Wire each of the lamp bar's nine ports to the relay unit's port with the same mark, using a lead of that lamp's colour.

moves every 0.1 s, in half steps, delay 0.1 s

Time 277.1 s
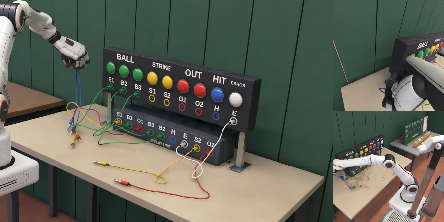C518 R402623780501590543600500497000t525558656i526575658m509564589r485561580l469559572e367554646

R494436483500494500500
R492436482500494500500
R494434480500494500500
R494436480500494500500
R495440479500494500500
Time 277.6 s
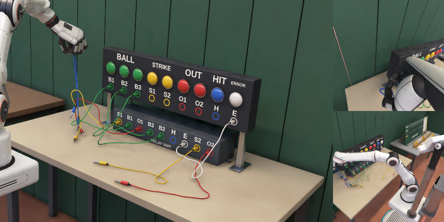C518 R399605776499591542600500503000t525558656i526575658m509564589r485561580l469559572e367548639

R495444479500494500500
R495452482
R497468486500498500500
R498476490500498500500
R500488494
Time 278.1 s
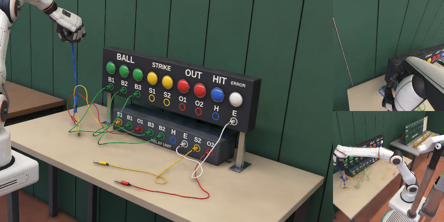C518 R398592771497591542600500507000t525558656i526575658m509564589r485561580l469559572e367544634

R500496497
hold
hold
hold
hold
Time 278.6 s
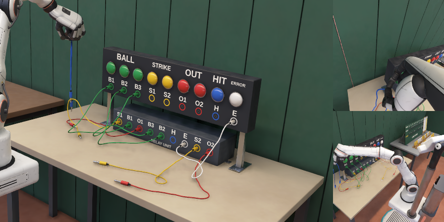C518 R398590770497591542600500508000t525558656i526575658m509564589r485561580l469559572e367543633

R500502497
hold
hold
hold
hold
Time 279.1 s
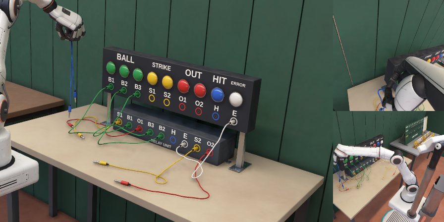C518 R398591770497591542600500508000t525558656i526575658m509564589r485561580l469559572e367543633

hold
hold
hold
hold
hold
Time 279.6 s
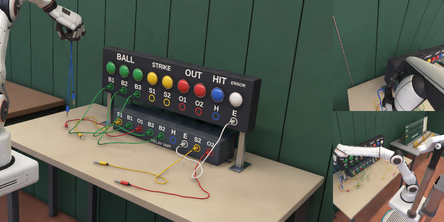C518 R398591770497591542600500508000t525558656i526575658m509564589r485561580l469559572e367543633

hold
hold
hold
hold
hold
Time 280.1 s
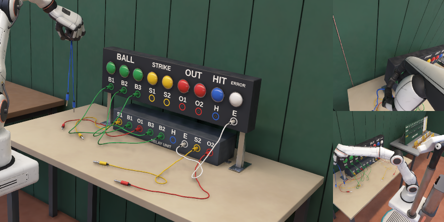C518 R398591770497591542600500508000t525558656i526575658m509564589r485561580l469559572e367543633

hold
hold
hold
hold
hold
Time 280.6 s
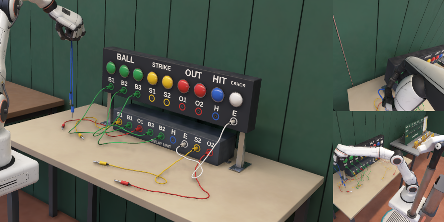C518 R398591770497591542600500508000t525558656i526575658m509564589r485561580l469559572e367543633

hold
hold
hold
hold
hold
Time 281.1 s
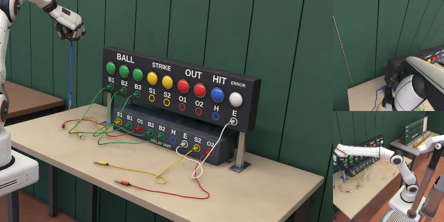C518 R398591770497591542600500508000t525558656i526575658m509564589r485561580l469559572e367543633

hold
hold
hold
hold
hold
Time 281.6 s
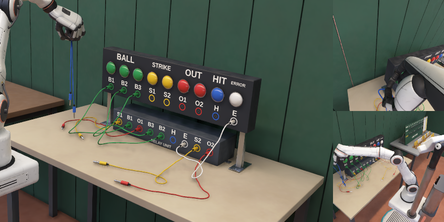C518 R398591770497591542600500508000t525558656i526575658m509564589r485561580l469559572e367543633

hold
hold
hold
hold
hold
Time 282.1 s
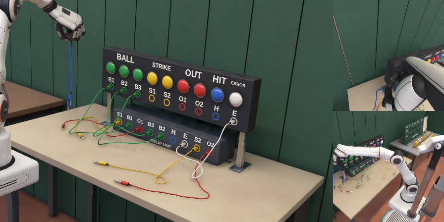C518 R398591770497591542600500508000t525558656i526575658m509564589r485561580l469559572e367543633

hold
hold
hold
hold
hold
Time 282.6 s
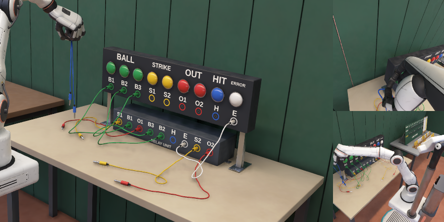C518 R398591770497591542600500508000t525558656i526575658m509564589r485561580l469559572e367543633

hold
hold
hold
hold
hold
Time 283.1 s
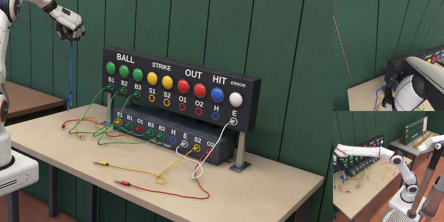C518 R398591770497591542600500508000t525558656i526575658m509564589r485561580l469559572e367543633

hold
hold
hold
hold
hold
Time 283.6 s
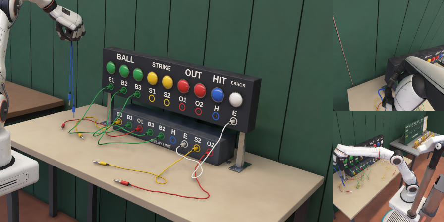C518 R398591770497591542600500508000t525558656i526575658m509564589r485561580l469559572e367543633

hold
hold
hold
hold
hold
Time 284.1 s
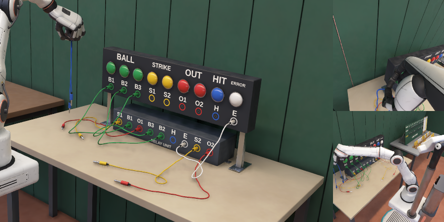C518 R398591770497591542600500508000t525558656i526575658m509564589r485561580l469559572e367543633

hold
hold
hold
hold
hold
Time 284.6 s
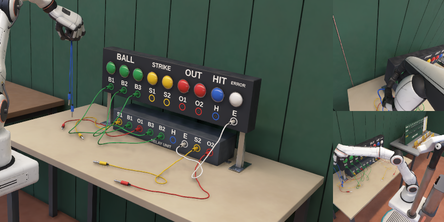C518 R398591770497591542600500508000t525558656i526575658m509564589r485561580l469559572e367543633

hold
hold
hold
hold
hold
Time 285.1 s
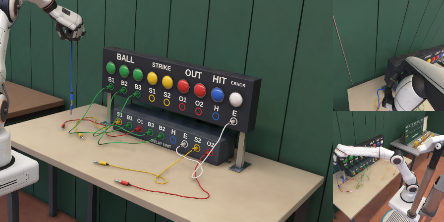C518 R398591770497591542600500508000t525558656i526575658m509564589r485561580l469559572e367543633

hold
hold
hold
hold
hold
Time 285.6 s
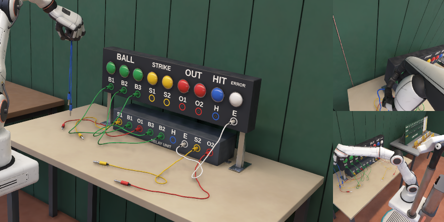C518 R398591770497591542600500508000t525558656i526575658m509564589r485561580l469559572e367543633

hold
hold
hold
hold
hold
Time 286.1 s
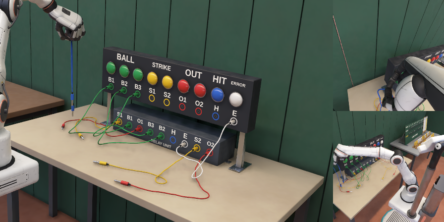C518 R398591770497591542600500508000t525558656i526575658m509564589r485561580l469559572e367543633

hold
hold
hold
hold
hold
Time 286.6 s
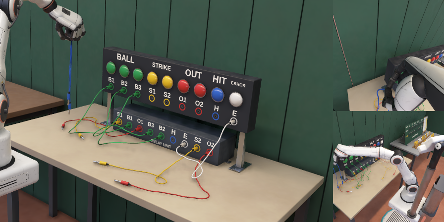C518 R398591770497591542600500508000t525558656i526575658m509564589r485561580l469559572e367543633

hold
hold
hold
hold
hold
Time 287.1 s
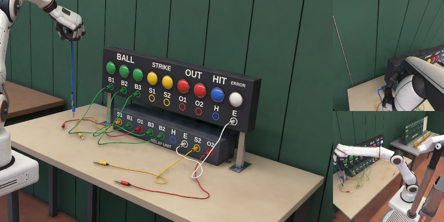C518 R398591770497591542600500508000t525558656i526575658m509564589r485561580l469559572e367543633

hold
hold
hold
hold
hold
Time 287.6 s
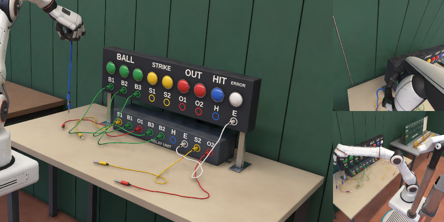C518 R398591770497591542600500508000t525558656i526575658m509564589r485561580l469559572e367543633

hold
hold
hold
R495498487499498501500
R489496476497496500500
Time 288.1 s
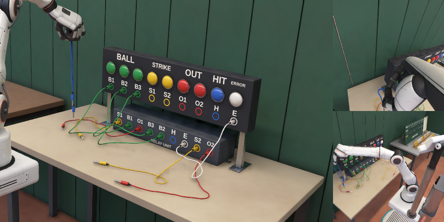C518 R398591770497591542600500508000t525558656i526575658m509564589r485561580l469559572e367543633

R482492461493492499500
R477492448490490499500
R474490431490490499500
R471490420487486499500
R474488414484484499500
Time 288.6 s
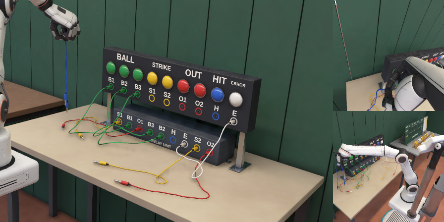C518 R393589759495593536599500515000t525558656i526575658m509564589r485561580l469559572e366538622

R479488411483484498500
R486490410484484496500
R496490408486482498500
R513494411486478498500
R529496414487476496500
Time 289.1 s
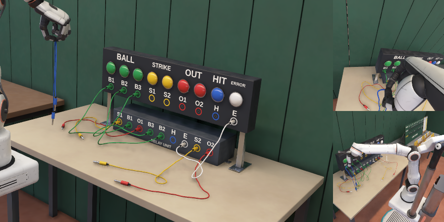C518 R388586734493597524595499531000t525558656i526575658m509564589r485561580l469559572e366531601

R543498420489478497500
R550496424490482496500
R556498424491482497500
R558498428493484499500
R562498429494484497500
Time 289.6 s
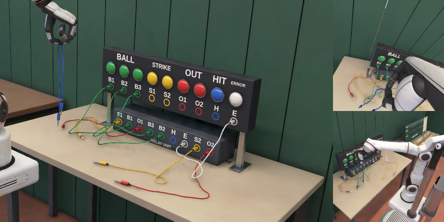C518 R399586712492599513587500550000t525558656i526575658m509564589r485561580l469559572e366530580

R562498432496486496500
R563500433496486496500
R563500436496486496500
R561500442496486496500
R559500446497486497500
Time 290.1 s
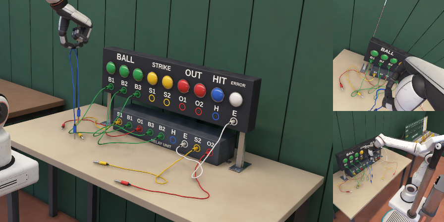C518 R416586693493599509579500562000t525558656i526575658m509564589r485561580l469559572e359532568

R557500452499488499500
R554500455497490497500
R554500458497488497500
R554502460499488499500
R557502463499488499500
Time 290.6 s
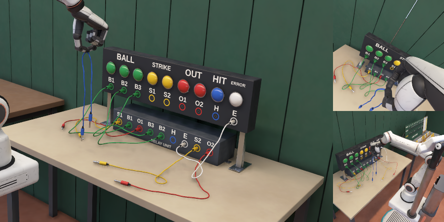C518 R431585680493600506570500571000t525558656i526575658m509564589r485561580l469559572e352533568

R560502466499488499500
R566502469500488500500
R570502470500488500500
R577504471499488499500
R584504472499486499500
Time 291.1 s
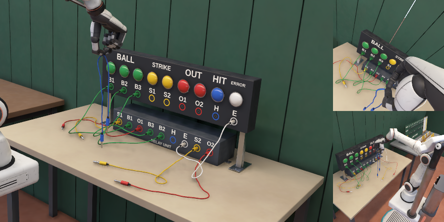C518 R449586671493600505561500579000t525558656i526575658m509564589r485561580l469559572e355531577

R589506477500484500500
R583506480500486500500
R551504487500492500500
R518502495
R500500500500500497500
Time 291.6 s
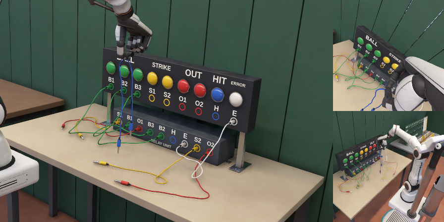C518 R470587665491600504550501587000t525558656i526575658m509564589r485561580l469559572e370530588

hold
hold
R537502493500492500500
R576506490500484500500
R596514489500480500500
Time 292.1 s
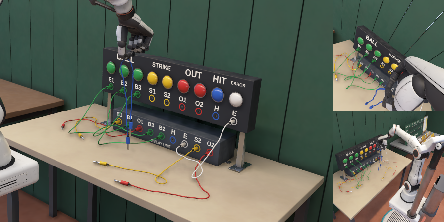C518 R472586665493600504548500588000t525558656i526575658m509564589r485561580l469559572e372530589

R593516492500478500500
R588528498500476500500
R576542504501476501500
R554562507501478501500
R523574508501480501500
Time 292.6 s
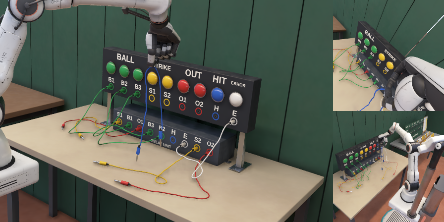C518 R496593664491600502528501596000t525558656i526575658m509564589r485561580l469559572e400537597

R480576506501486501500
R451572503502492504500
R434564503502496504500
R429560505502496507500
R427556505502496507500
